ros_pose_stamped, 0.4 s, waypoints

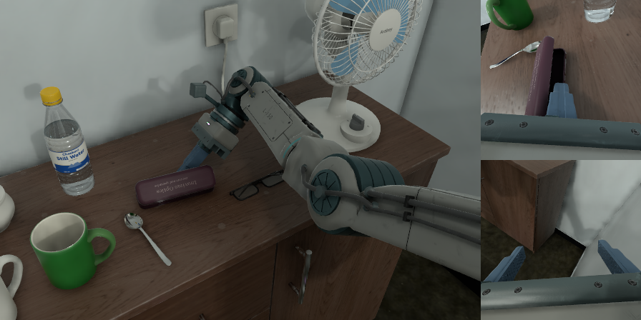R 743 -192 100, 32 80 -50, 93 -19 30, 110. L 516 787 29, -58 51 -64, 79 53 -30, 0. Camera -75 548 592, 75 16 -64, 22 -98 1
right_pose: {position: {x: 0.7433, y: -0.1921, z: 0.1002}, orientation: {x: -0.619, y: -0.605, z: -0.458, w: 0.202}}
right_gripper: {position: 0.1100}
left_pose: {position: {x: 0.5156, y: 0.7867, z: 0.0295}, orientation: {x: -0.478, y: -0.767, z: -0.068, w: 0.422}}
left_gripper: {position: 0.0000}

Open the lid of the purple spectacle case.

right_pose: {position: {x: 0.7435, y: -0.1917, z: 0.1002}, orientation: {x: -0.619, y: -0.605, z: -0.458, w: 0.202}}
left_pose: {position: {x: 0.5066, y: 0.7818, z: 0.0257}, orientation: {x: -0.432, y: -0.805, z: -0.180, w: 0.364}}
left_gripper: {position: 0.0150}
